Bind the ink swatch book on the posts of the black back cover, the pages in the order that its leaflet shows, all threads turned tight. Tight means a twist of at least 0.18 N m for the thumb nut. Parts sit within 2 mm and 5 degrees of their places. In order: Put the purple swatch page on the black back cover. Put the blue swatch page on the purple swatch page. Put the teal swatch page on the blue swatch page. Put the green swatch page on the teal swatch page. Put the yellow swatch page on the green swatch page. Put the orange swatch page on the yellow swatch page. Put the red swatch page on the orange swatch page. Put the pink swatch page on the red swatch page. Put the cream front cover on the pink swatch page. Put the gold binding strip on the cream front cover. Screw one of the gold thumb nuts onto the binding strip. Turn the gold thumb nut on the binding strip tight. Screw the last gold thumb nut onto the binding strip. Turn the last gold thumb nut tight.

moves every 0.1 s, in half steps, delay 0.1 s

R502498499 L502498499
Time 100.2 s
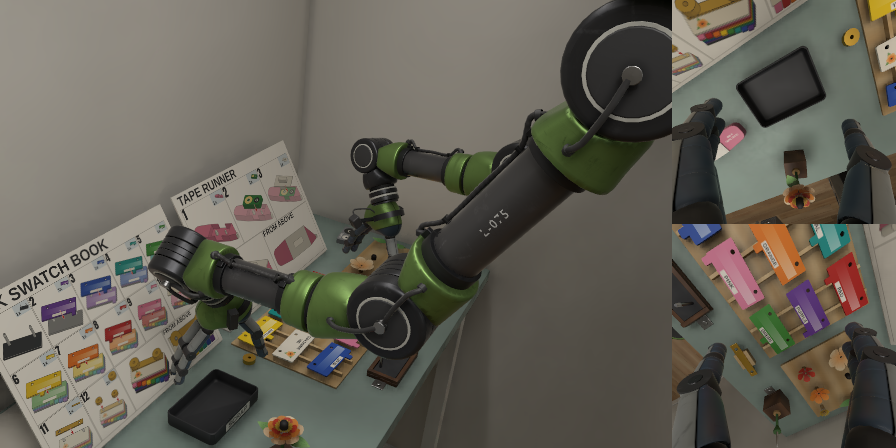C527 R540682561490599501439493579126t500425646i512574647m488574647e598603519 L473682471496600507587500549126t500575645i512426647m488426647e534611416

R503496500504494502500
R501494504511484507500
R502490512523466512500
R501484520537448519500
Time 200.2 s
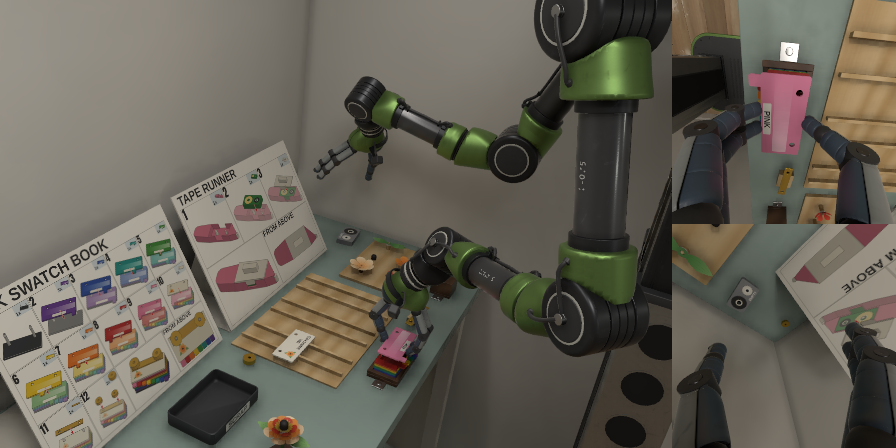C527 R524660629463590523416478451126t500425646i512574647m488574647e608617571 L552698514500600500411500546041t500528645i512469646m488469646e600617430

hold
L502506499
L502508499
L502510499
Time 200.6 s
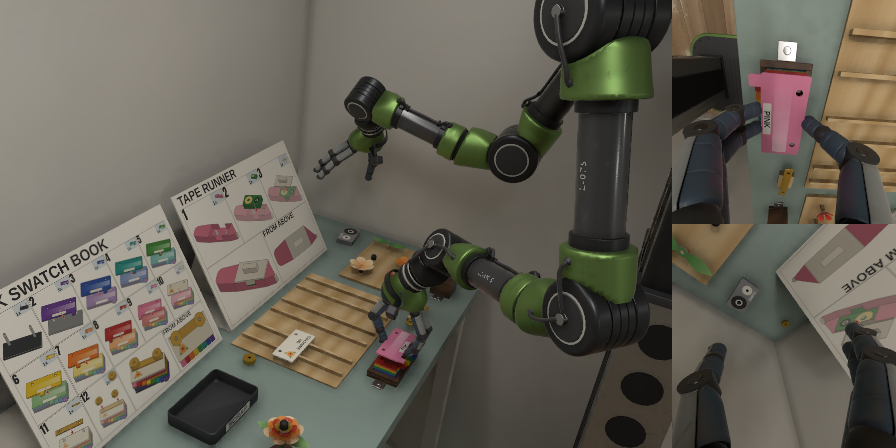C527 R524660629463590523416478451126t500425646i512574647m488574647e608617571 L552699515500600500412500547041t500528645i512469646m488469646e600617430

L502510499
L502508499
L502506499
L502504499
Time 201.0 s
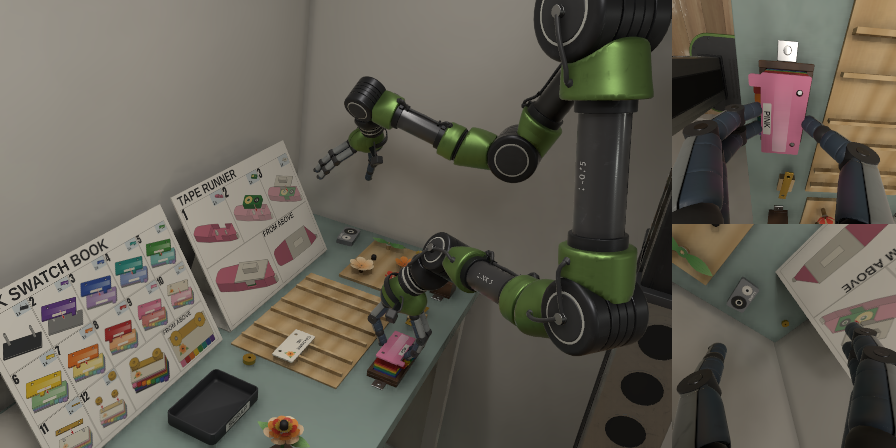C527 R524660629463590523416478451126t500425646i512574647m488574647e608617571 L552700515500600500412500547041t500528645i512469646m488469646e600618431

hold
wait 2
L502500499
L502502499t500493499i500507499m500507499
Lt500498500i500502500m500503500
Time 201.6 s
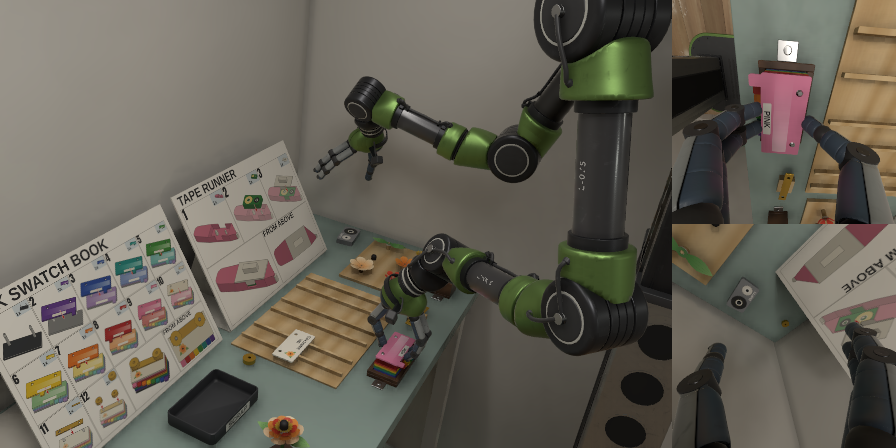C527 R524660629463590523416478451126t500425646i512574647m488574647e608617571 L552701515500600500412500547041t500528645i512469646m488469646e600618431

Lt500501500i500499500m500499500
Lt500502500i500498500m500498500
Lt500503500i500497500m500496500
Lt500503500i500496500m500496500
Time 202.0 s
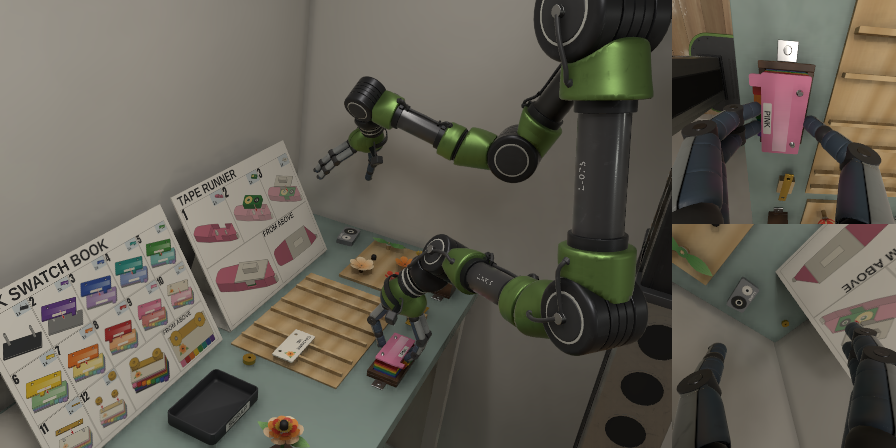C527 R524660629463590523416478451126t500425646i512574647m488574647e608617571 L552701515500600500412500547045t500530645i512468646m488468647e600618431

Lt500504500i500498500m500498500
Lt500504500
L502496499
L502484499
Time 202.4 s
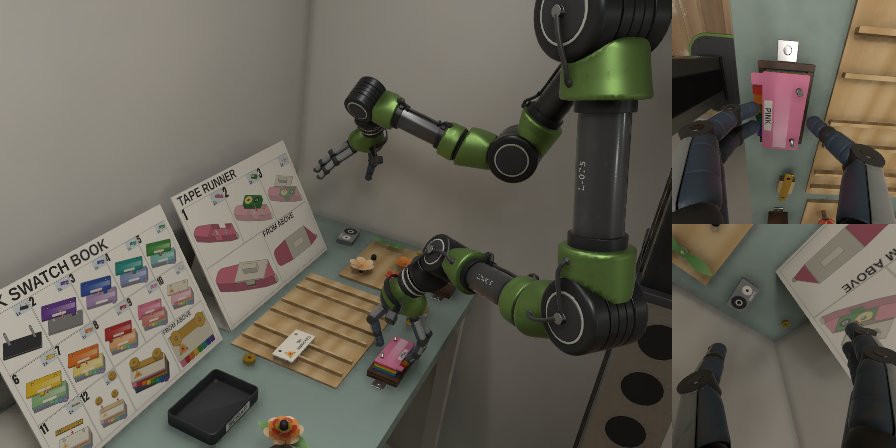C527 R524660629463590523416478451126t500425646i512574647m488574647e608617571 L552701515500600500412500547052t500534645i512465646m488465647e600618431

L500468500
L488454500502500503500
L470452500506498506500
L437462506510498510500
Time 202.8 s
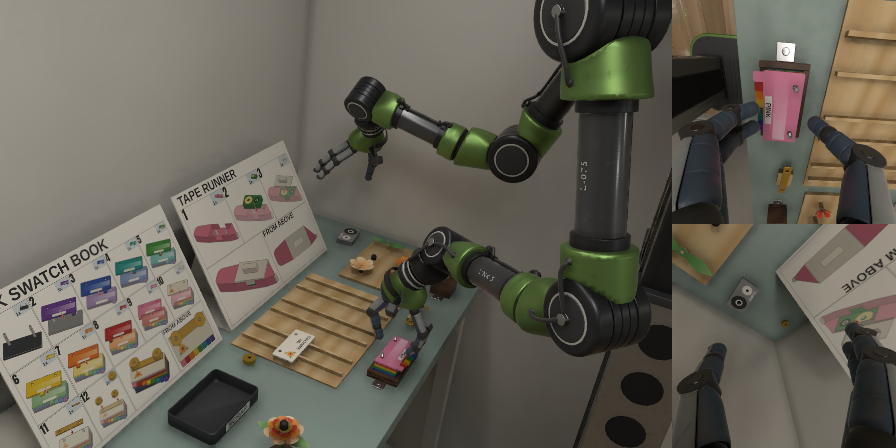C527 R524660629463590523416478451126t500425646i512574647m488574647e608617571 L551696515499600501412499547053t500535645i512465646m488465647e600617430

L405476510514498513500
L377488514511498512500
L363496513506496510500
L355498515500496504500
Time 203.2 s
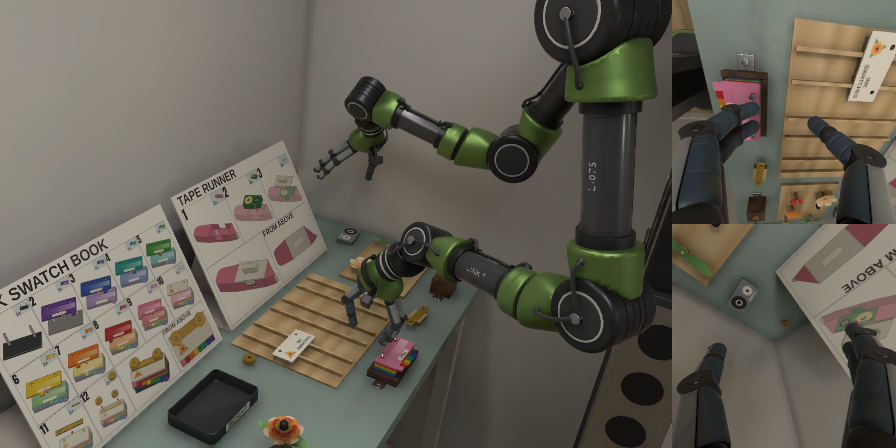C527 R524660629463590523416478451126t500425646i512574647m488574647e608617571 L535692516494600507412491546053t500535645i512465646m488465647e604618435

L355500515495496498500
L365500513492498493500
L385506512487498489500
L419522506490498490500
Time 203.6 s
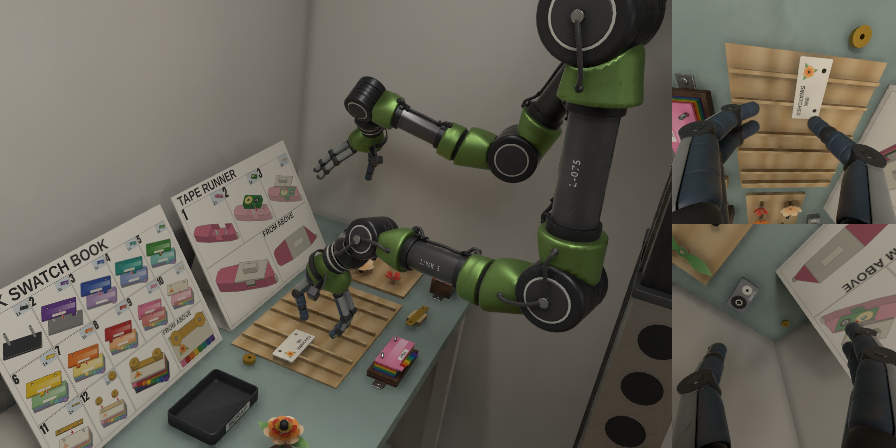C527 R524660629463590523416478451126t500425646i512574647m488574647e607617571 L514692518494600505411493544053t500535645i512465646m488465647e597622451

L450538505492498493500
L478542501
L493534499
L502522499
